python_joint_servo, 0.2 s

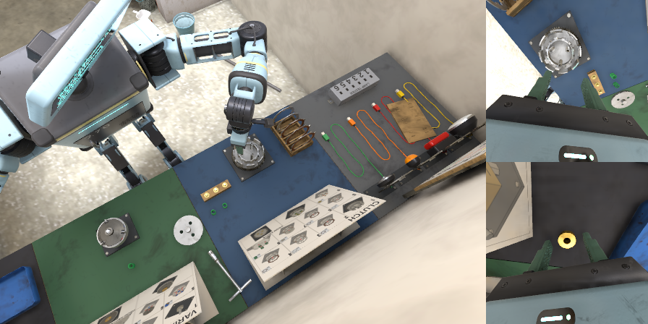R joints 99 63 -75 54 -96 84 -117, 526 -620 27, -1 0 -100, -96 -29 1, 59. L joints 124 65 -85 116 -84 98 -89, 448 325 182, 1 1 -100, 64 -77 0, 58. Torso joints 393. Base. Camera 787 72 1053, -30 22 -93, 62 79 -1
right.servo_j([1.719, 1.107, -1.303, 0.947, -1.676, 1.465, -2.036])
right.gripper.move(0.059)
left.servo_j([2.156, 1.134, -1.483, 2.020, -1.468, 1.715, -1.559])
left.gripper.move(0.058)
torso.move(0.393)
base.move(0.000, 0.000, 0.000)

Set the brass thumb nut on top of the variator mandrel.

right.servo_j([1.701, 1.100, -1.304, 0.936, -1.674, 1.444, -2.040])
